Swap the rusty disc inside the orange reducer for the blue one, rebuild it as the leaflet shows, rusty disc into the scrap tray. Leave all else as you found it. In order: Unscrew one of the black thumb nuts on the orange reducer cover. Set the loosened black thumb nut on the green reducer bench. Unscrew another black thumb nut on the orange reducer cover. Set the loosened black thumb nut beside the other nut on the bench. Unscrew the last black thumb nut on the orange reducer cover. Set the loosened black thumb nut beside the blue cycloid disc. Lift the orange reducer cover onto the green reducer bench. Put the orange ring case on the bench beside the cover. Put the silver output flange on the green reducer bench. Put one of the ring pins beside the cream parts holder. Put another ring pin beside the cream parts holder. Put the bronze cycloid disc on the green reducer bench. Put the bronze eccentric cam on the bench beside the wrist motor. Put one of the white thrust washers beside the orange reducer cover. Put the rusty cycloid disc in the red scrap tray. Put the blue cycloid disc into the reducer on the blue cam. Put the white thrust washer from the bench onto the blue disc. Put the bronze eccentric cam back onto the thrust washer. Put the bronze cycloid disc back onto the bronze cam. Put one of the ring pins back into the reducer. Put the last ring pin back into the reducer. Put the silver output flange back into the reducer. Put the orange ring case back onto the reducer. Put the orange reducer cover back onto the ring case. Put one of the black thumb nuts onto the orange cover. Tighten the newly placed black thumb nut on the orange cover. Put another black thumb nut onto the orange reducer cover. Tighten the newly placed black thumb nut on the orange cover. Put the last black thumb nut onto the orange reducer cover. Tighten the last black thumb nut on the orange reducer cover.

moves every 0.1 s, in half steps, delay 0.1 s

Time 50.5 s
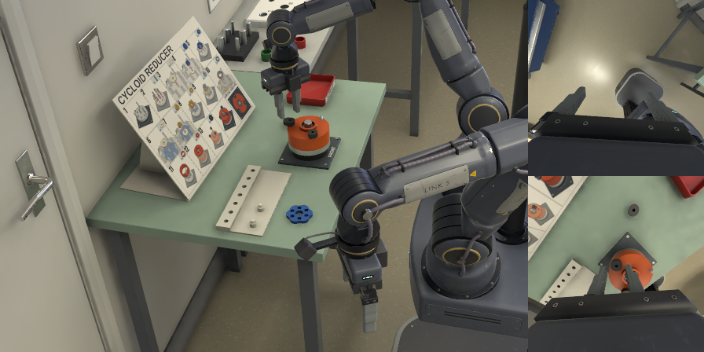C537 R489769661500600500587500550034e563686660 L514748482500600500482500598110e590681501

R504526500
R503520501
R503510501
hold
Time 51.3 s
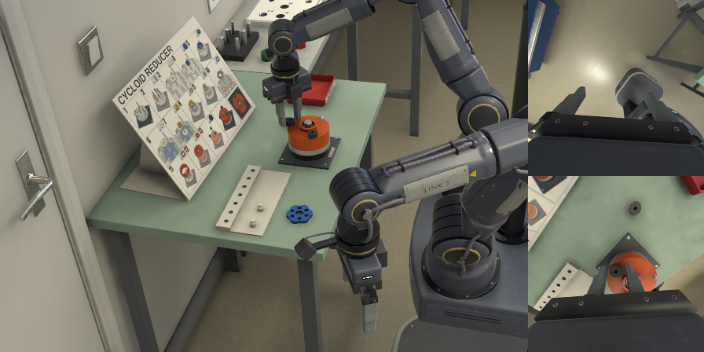C537 R489774661500600500587500550034e562687661 L514748482500600500482500598110e590681501

hold
hold
hold
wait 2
R501498502500458500500
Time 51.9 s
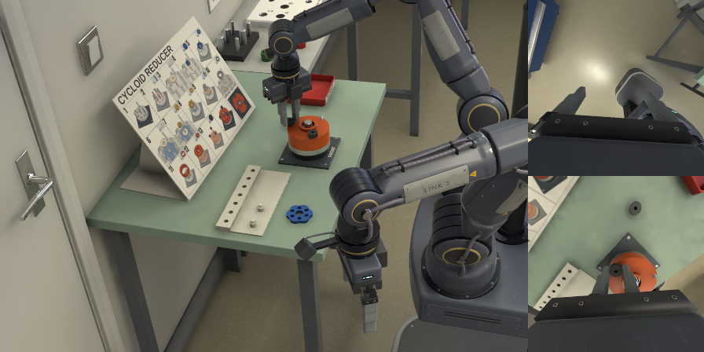C537 R489773661500600500585500553023e562687661 L514748482500600500482500598110e590681501

R501498502500416500500
R500498500500400500500
R500498500500398500500
R500498500500396500500
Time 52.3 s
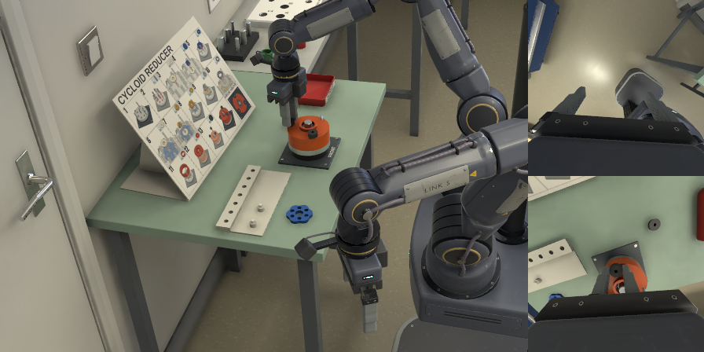C537 R489773661500600500537500593023e563688664 L514748482500600500482500598110e590681501

R500498500500398500500
R500498500500398500500
R500498500500396500500
R500498500500398500500
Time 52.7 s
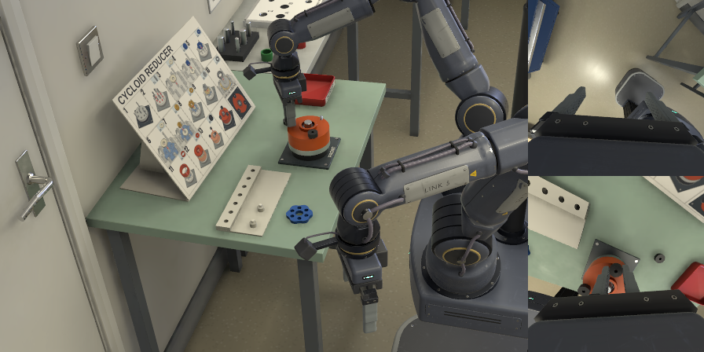C537 R489773661500600500462500592023e563690668 L514748482500600500482500598110e590681501

R500498500500398500500
R502498499500396500500
R502496499498398501500e503516525
R502496499498400501500
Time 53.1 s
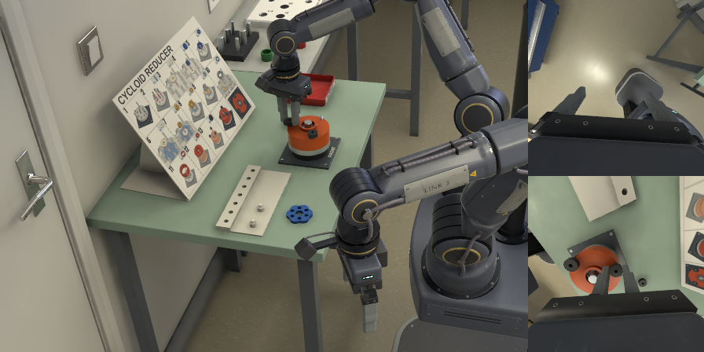C537 R489773661500600500409500541023e563693672 L514748482500600500482500598110e590681501

R502496499500400500500
R502496499500396500500
R502496499500398500500
R502496499500398500500
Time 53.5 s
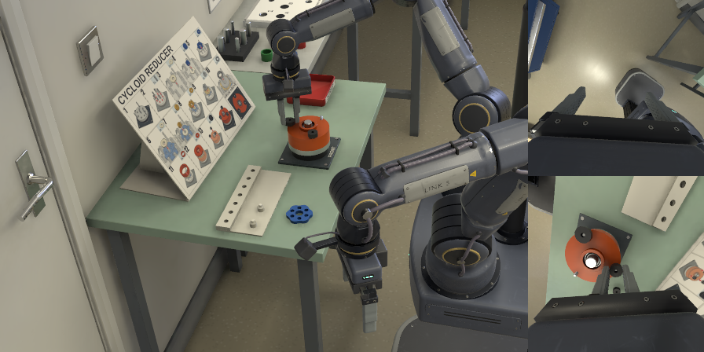C537 R489773661500600500405500468023e564695676 L514748482500600500482500598110e590681501

R502496499500398500500
R502496499500398500500
R502496499500406500500
R502496499500440500500e499514515
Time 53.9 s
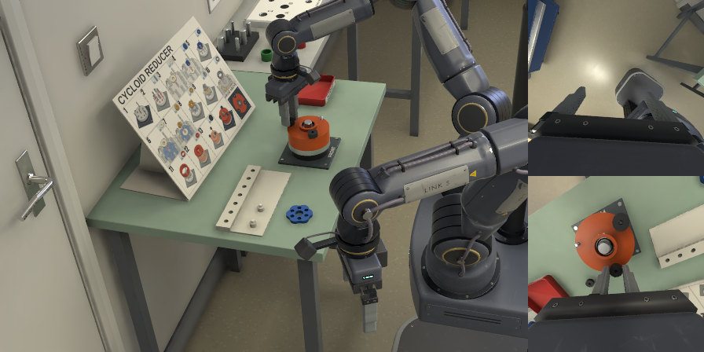C537 R489773661500600500452500412023e563698679 L514748482500600500482500598110e590681501

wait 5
R502494499
hold
hold
R502494499500500500510
R502494499500500500508
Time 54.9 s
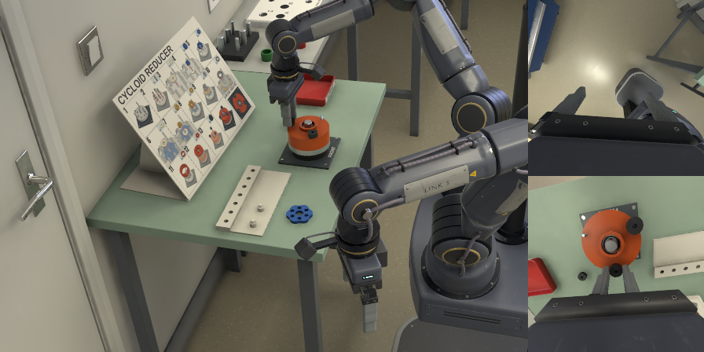C537 R489773661500600500461500408023e563700681 L514748482500600500482500598110e590681501

hold
hold
hold
hold
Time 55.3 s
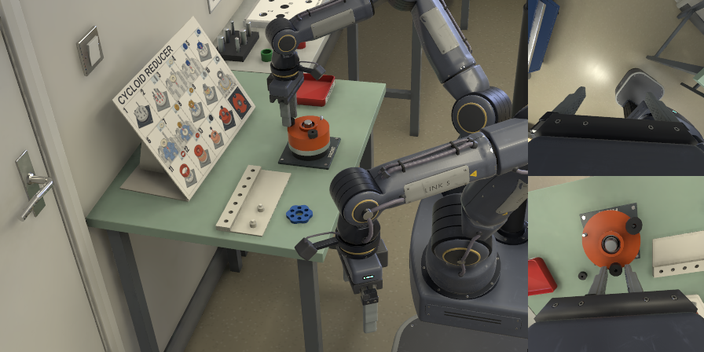C537 R489773661500600500461500408031e563699680 L514748482500600500482500598110e590681501

R503500501500524500500
R502500499500566500500
R502498499500596500500
R502498499500606500500
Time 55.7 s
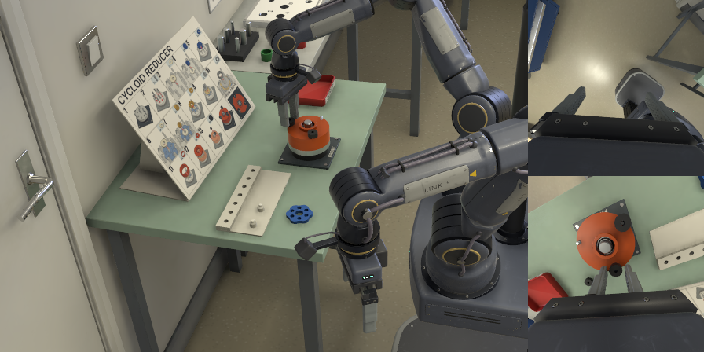C537 R489773661500600500421500439031e563697678 L514748482500600500482500598110e590681501

R502498499501606502500
R503498501500608500500
R503498501500606500500
R502500499500606500500
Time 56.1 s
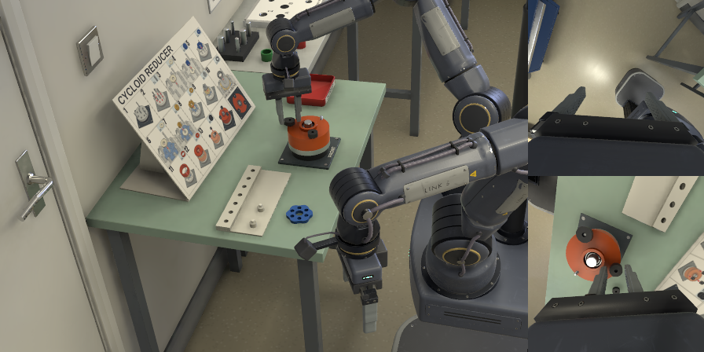C537 R489773661500600500400500504031e563694674 L514748482500600500482500598110e590681501

R502498499500606500500
R502498499500606500500e500490487
R503498501500606500500
R503500501500606500500
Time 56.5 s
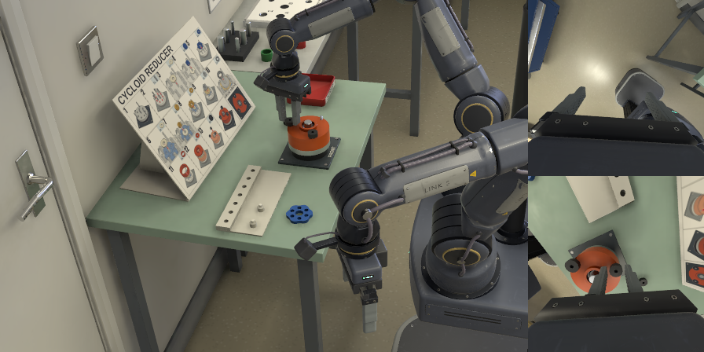C537 R489773661500600500441500580031e563691670 L514748482500600500482500598110e590681501

R502498499500606500500
R502498499500606500500
R502498499500606500500
R502498499500606500500
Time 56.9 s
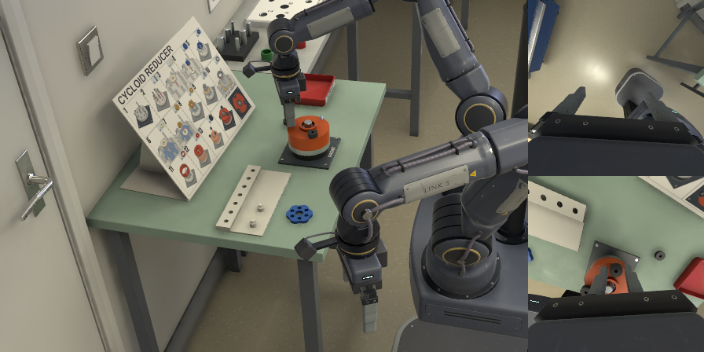C537 R489773661500600500505500600031e563689666 L514748482500600500482500598110e590681501

R503498501500606500500
R503498501500606500500
R502498499500604500500
R502498499500608500500
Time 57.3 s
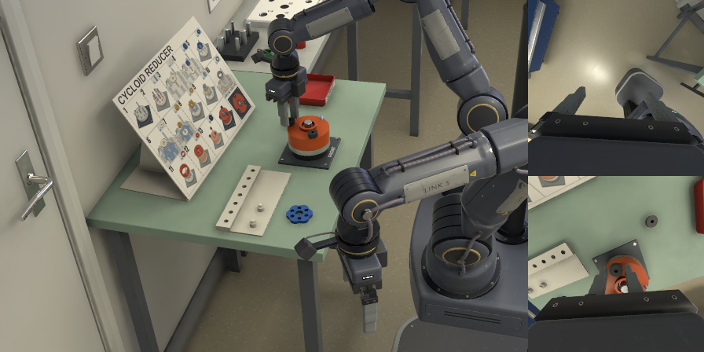C537 R489773661500600500575500567031e562687661 L514748482500600500482500598110e590681501

R503498501500608500500
R503498501500608500500e499494485
R502498499501608502500
R502500499500608500500
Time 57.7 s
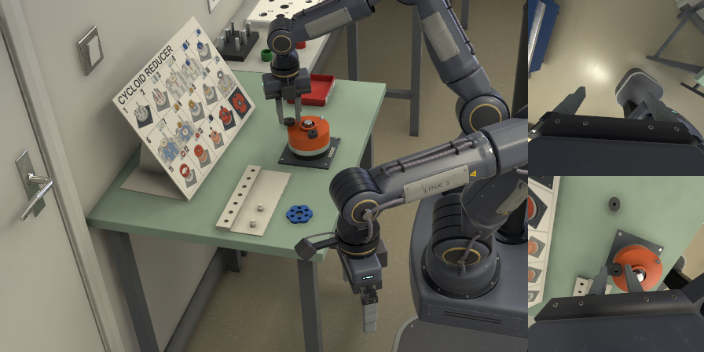C537 R489773661500600500598500482031e562685657 L514748482500600500482500598110e590681501

R504500499500606500500
R503498501500606500500
R503498501500604500500
R502498499500606500500
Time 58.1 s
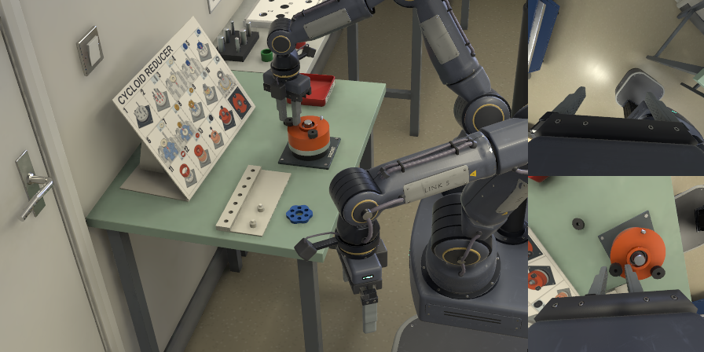C537 R489773661500600500557500418031e561684652 L514748482500600500482500598110e590681501

R502498499500582500500
R502498499500540500500
hold
R503500501
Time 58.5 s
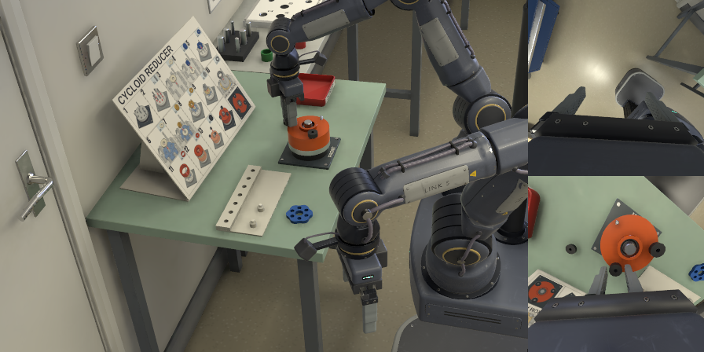C537 R489773661500600500532500405031e560684649 L514748482500600500482500598110e590681501

R503500501500500500481
hold
hold
hold
hold
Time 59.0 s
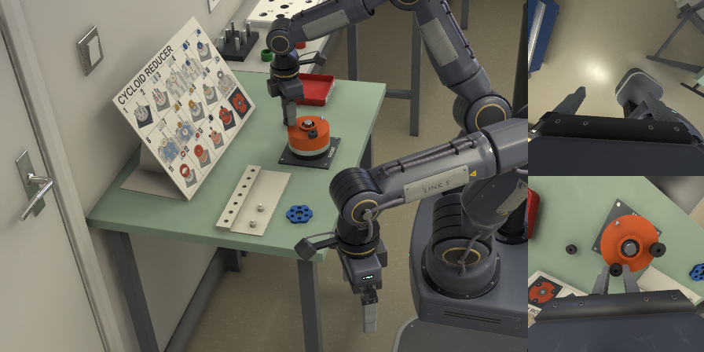C537 R489773661500600500532500405024e560684650 L514748482500600500482500598110e590681501

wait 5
R502500499
hold
hold
R502500499501456502500
R502500499501412502500
R502500499500394500500
R502500499500394500500e507508529
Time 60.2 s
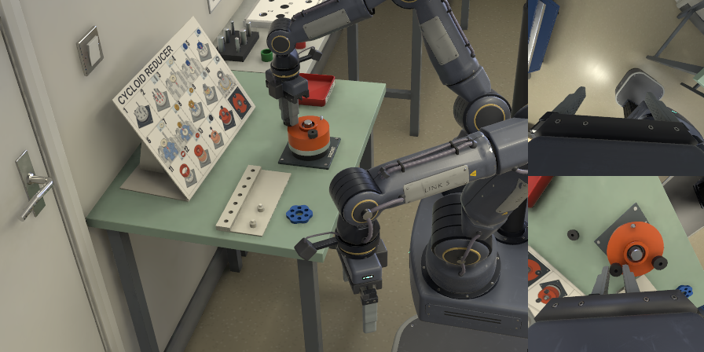C537 R489773661500600500581500441024e561684653 L514748482500600500482500598110e590681501

R502500499500392500500
R502500499500394500500
R502500499500392500500
R502500499498394501500
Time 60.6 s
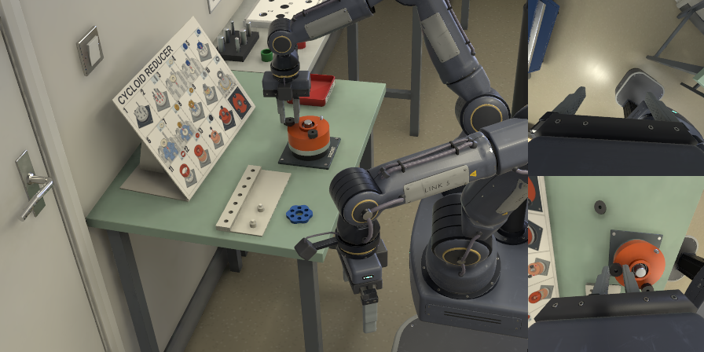C537 R489773661500600501600500507024e562686658 L514748482500600500482500598110e590681501

R502500499498394501500
R502500499500394500500
R502500499500396500500
R502500499500394500500
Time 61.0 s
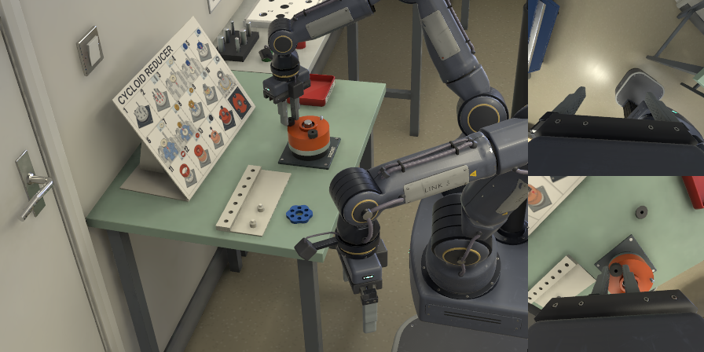C537 R489773661500600500565500576024e563687662 L514748482500600500482500598110e590681501

R502500499500394500500
R502500499500396500500
R502500499500394500500
R502500499500392500500
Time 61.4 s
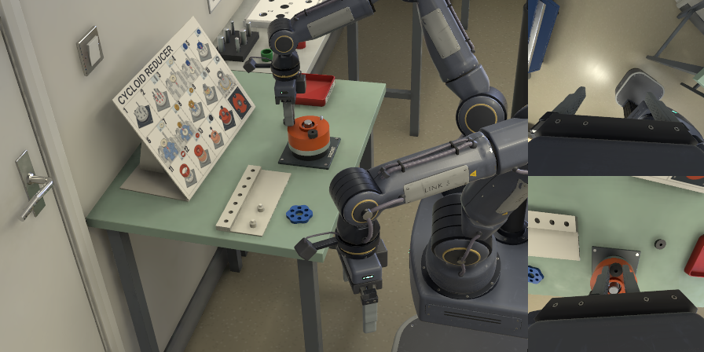C537 R489773661500600500493500600024e563689666 L514748482500600500482500598110e590681501

R502500499500392500500e501514525
R502500499500396500500
R502500499500396500500
R502500499500394500500
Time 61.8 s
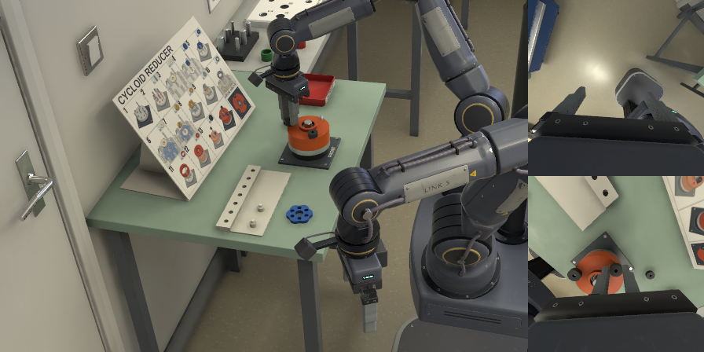C537 R489773661500600500417500556024e563692671 L514748482500600500482500598110e590681501

R502500499500392500500
R502500499500394500500
R502500499500392500500
R502500499500394500500
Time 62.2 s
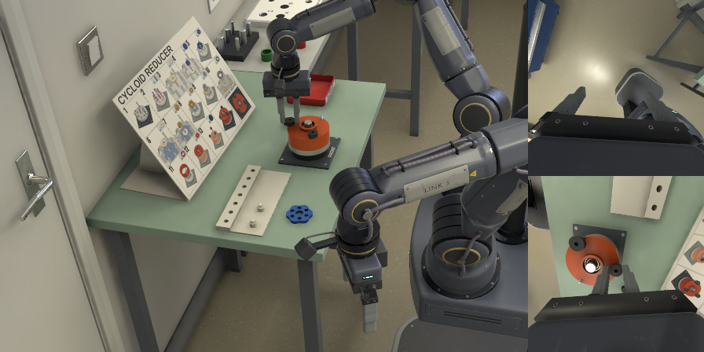C537 R489773661500600500402500480024e564694675 L514748482500600500482500598110e590681501

R502500499500394500500
R502500499500394500500e498520524
R502500499500394500500
R502500499500402500500
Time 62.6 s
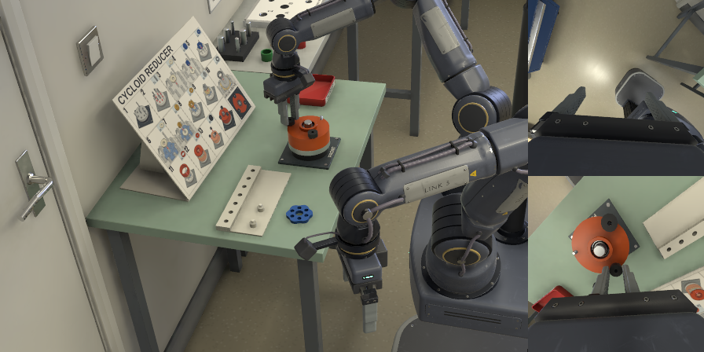C537 R489773661500600500437500422024e564698679 L514748482500600500482500598110e590681501

R502500499500436500500
hold
hold
hold
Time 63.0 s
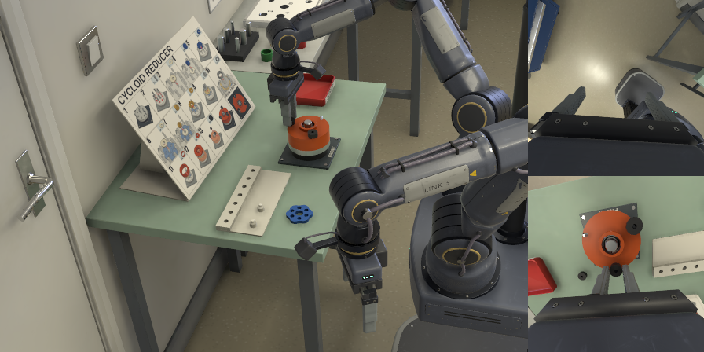C537 R489773661500600500461500408024e564699681 L514748482500600500482500598110e590681501

R502500499500500500510
R502500499500500500507
hold
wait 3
R503498501500524500500
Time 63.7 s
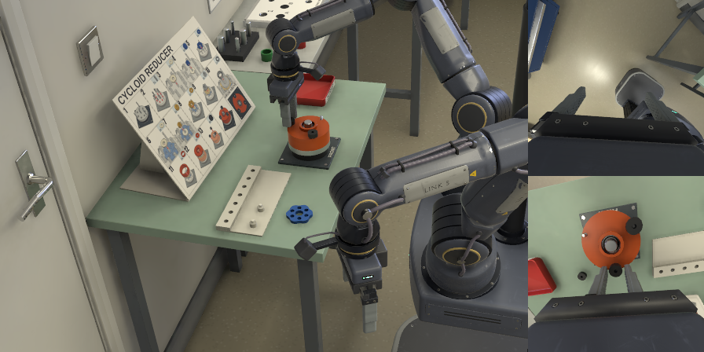C537 R489773661500600500461500408031e564699681 L514748482500600500482500598110e590681501

R503498501500566500500
R502498499500596500500
R502498499500606500500
R502498499500606500500
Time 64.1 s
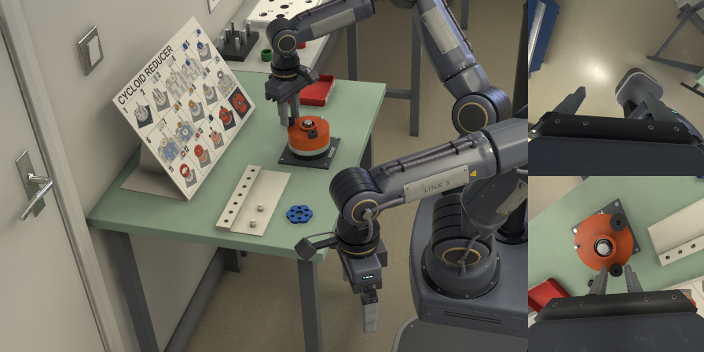C537 R489773661500600500415500447031e564696677 L514748482500600500482500598110e590681501

R502498499500606500500
R502498499500606500500e501490485
R502498499500606500500
R503498501500606500500
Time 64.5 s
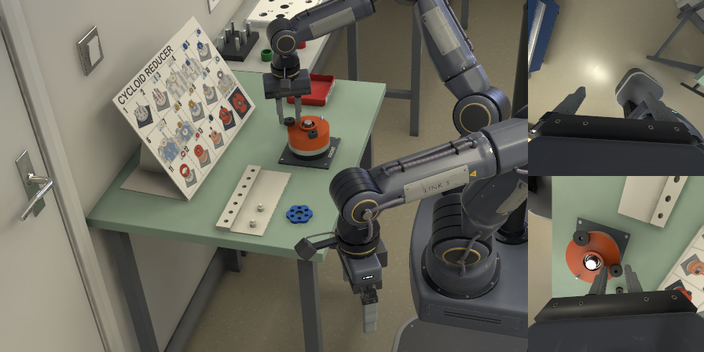C537 R489773661500600500401500514031e564693673 L514748482500600500482500598110e590681501

R503498501500604500500
R502500499500606500500
R502500499500608500500
R502498499500606500500
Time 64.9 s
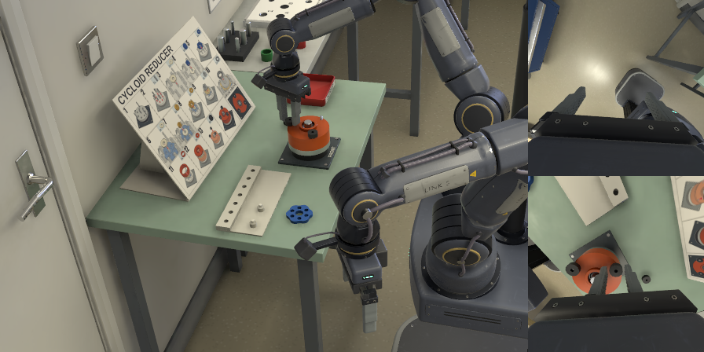C537 R489773661500600500449500586031e563691669 L514748482500600500482500598110e590681501

R503498501500606500500
R503498501500606500500
R502500499500606500500
R502498499500606500500e497492486
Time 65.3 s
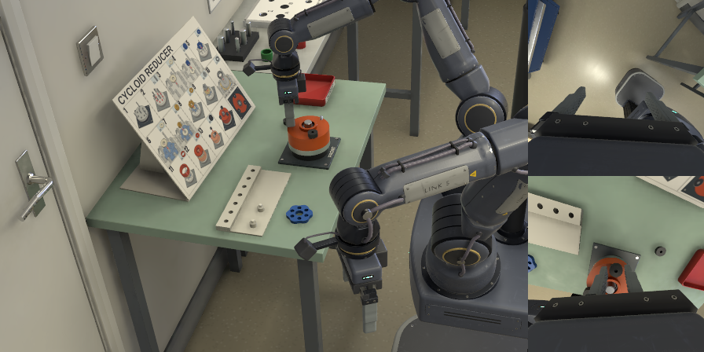C537 R489773661500600500515500599031e563688664 L514748482500600500482500598110e590681501

R502498499500606500500
R503498501500604500500
R503500501500606500500
R502498499500608500500
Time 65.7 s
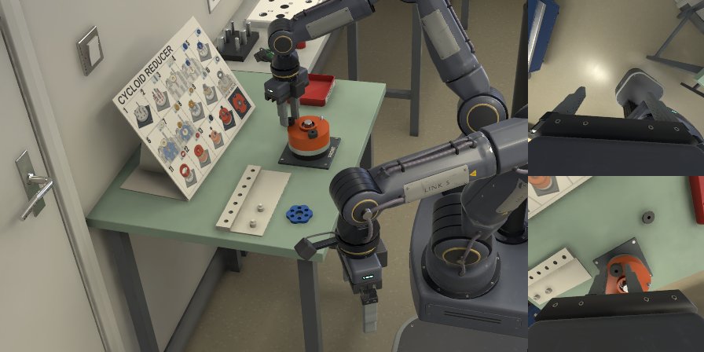C537 R489773661500600500586500551031e562687661 L514748482500600500482500598110e590681501

R502498499500608500500
R502500499501606502500
R503500501501606502500
R503498501500606500500
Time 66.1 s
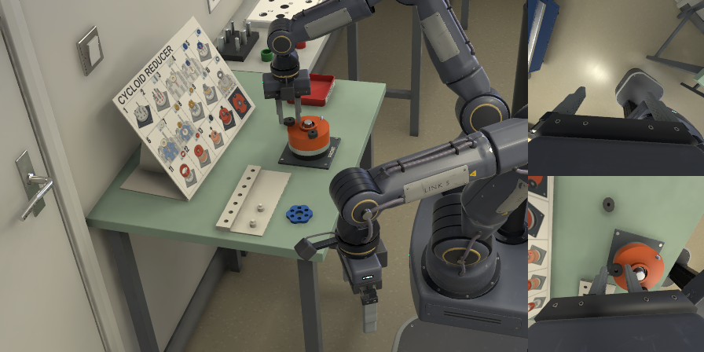C537 R489773661500600500596500473031e562685656 L514748482500600500482500598110e590681501

R502498499500608500500
R502500499500604500500e498496484
R503500501500604500500
R503498501500582500500
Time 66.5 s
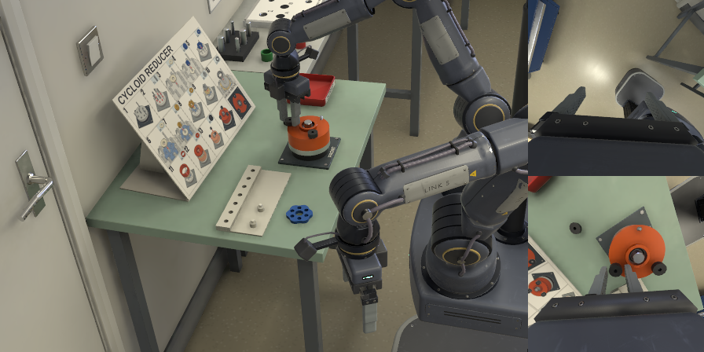C537 R489773661500600500548500412031e560684651 L514748482500600500482500598110e590681501

R502498499500540500500
R503500501500510500500
hold
R503498501500500500481
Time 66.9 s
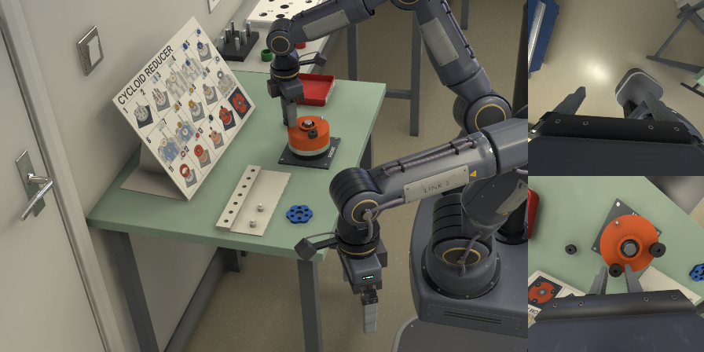C537 R489773661500600500532500405031e560684650 L514748482500600500482500598110e590681501

R502498499
hold
hold
hold
hold
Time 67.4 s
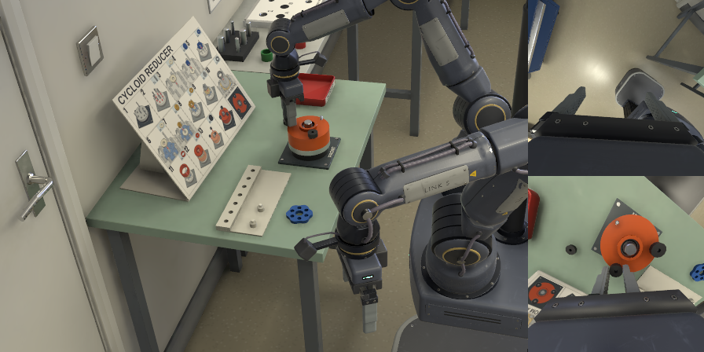C537 R489773661500600500532500405023e560684650 L514748482500600500482500598110e590681501

hold
hold
R502498499501456502500
R502498499501412502500
R502498499500394500500
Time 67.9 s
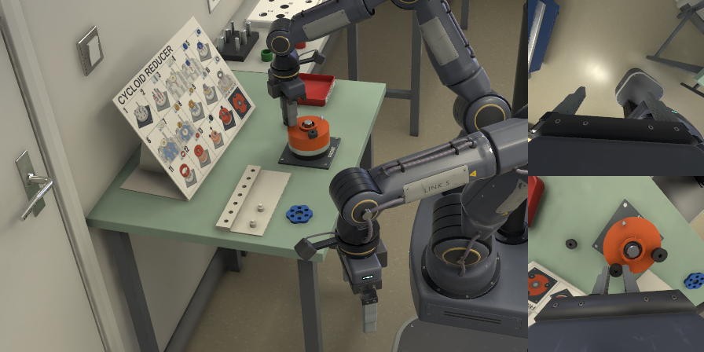C537 R489773661500600500568500426023e561684652 L514748482500600500482500598110e590681501

R502498499500394500500
R502498499500394500500
R502498499500394500500
R502498499498396501500
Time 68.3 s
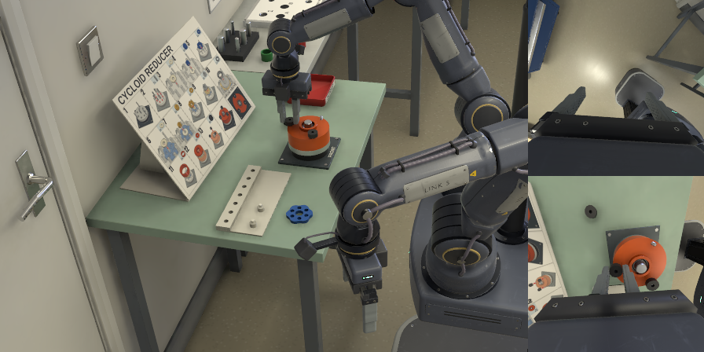C537 R489773661500600500599500487023e561685657 L514748482500600500482500598110e590681501

R502498499498396501500
R502498499500394500500
R502498499500392500500
R502498499500392500500
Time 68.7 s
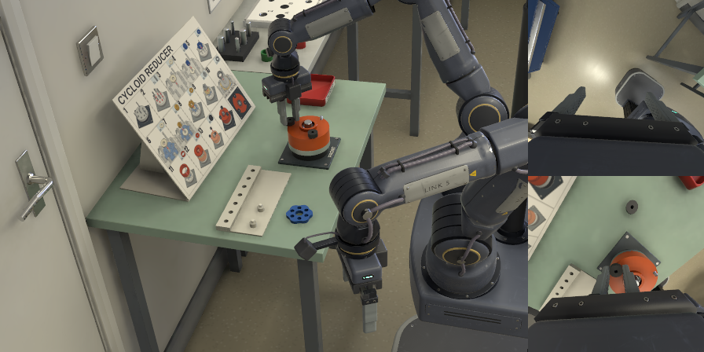C537 R489773661500600500573500569023e562687661 L514748482500600500482500598110e590681501

R502498499500392500500e504512526
R502498499500394500500
R502498499500396500500
R502498499500394500500
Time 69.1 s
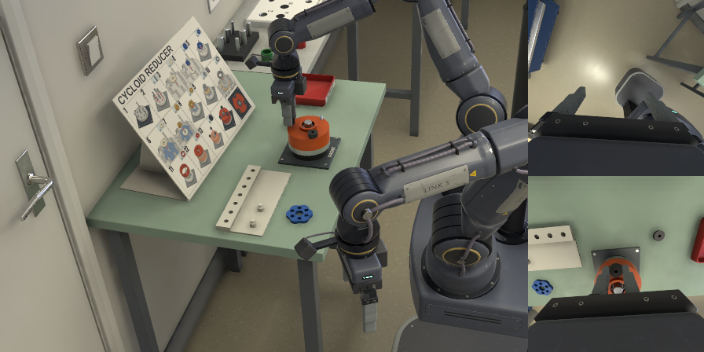C537 R489773661500600500502500600023e563689666 L514748482500600500482500598110e590681501

R502498499500394500500
R502498499500392500500
R502498499500392500500
R502498499500394500500
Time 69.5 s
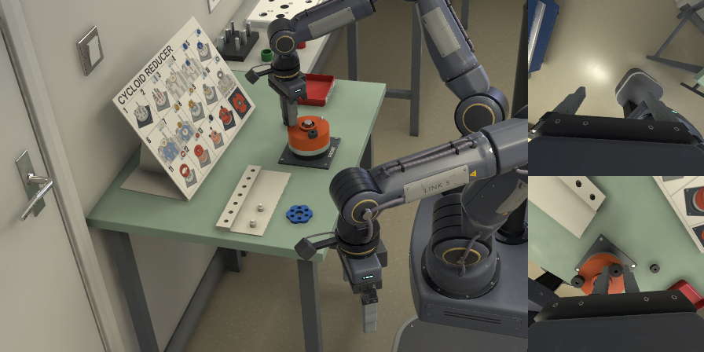C537 R489773661500600500430500572023e563691670 L514748482500600500482500598110e590681501

R502498499500394500500
R502498499500394500500
R502498499500394500500
R502498499500392500500e501518525
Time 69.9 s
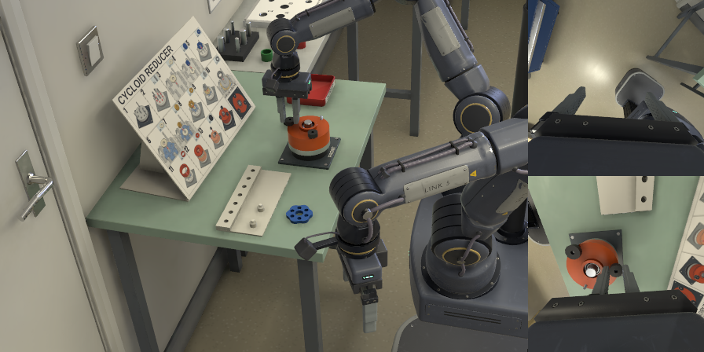C537 R489773661500600500400500500023e564693673 L514748482500600500482500598110e590681501

R502498499500394500500
R502498499500394500500
R502498499500396500500
R502498499500394500500
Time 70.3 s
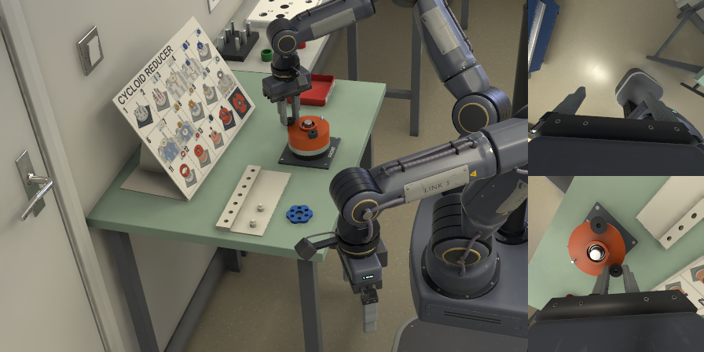C537 R489773661500600500429500429023e564697678 L514748482500600500482500598110e590681501

R502498499500400500500
R502498499500436500500
R502498499500478500500
hold
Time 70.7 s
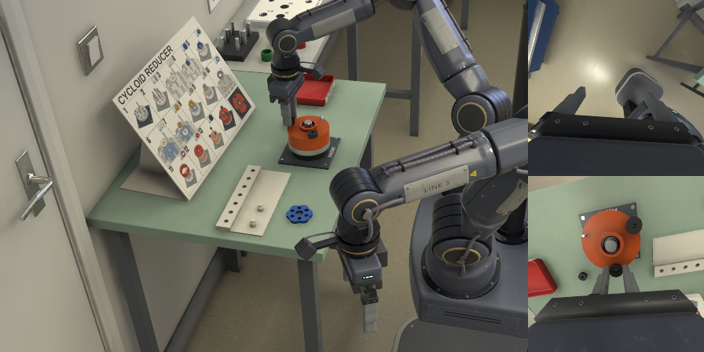C537 R489773661500600500461500408023e564699680 L514748482500600500482500598110e590681501

hold
R502498499500500500510
R502498499500500500508
hold
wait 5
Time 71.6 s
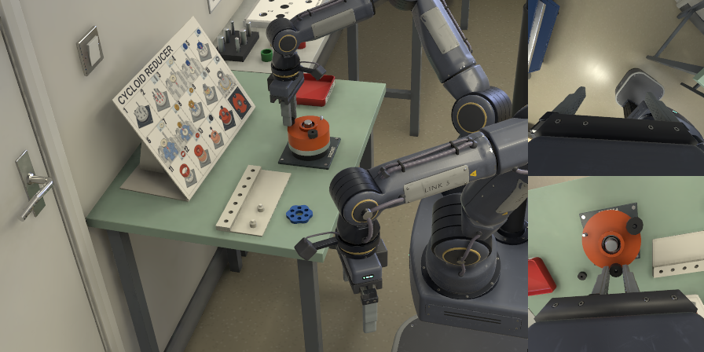C537 R489773661499600500461500408031e564699680 L514748482500600500482500598110e590681501

hold
hold
R503498501500508500500
R503498501500544500500
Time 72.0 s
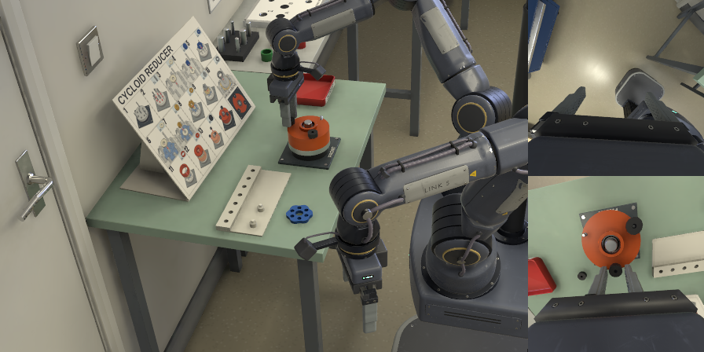C537 R489773661500600500459500409031e564699680 L514748482500600500482500598110e590681501

R502498499500584500500
R502498499500604500500
R502498499500606500500e499488485
R502498499500606500500
